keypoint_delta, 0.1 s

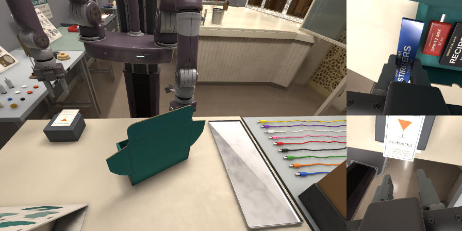R -483 407 614, 0 100 1, -90 0 -44, 42. L 60 464 497, 1 100 2, -87 2 -50, 28. Base. Camera 581, 4 64 77, 100 -6 0

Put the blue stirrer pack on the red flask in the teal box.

R500500500 L454504474522499507472501480 B500500500
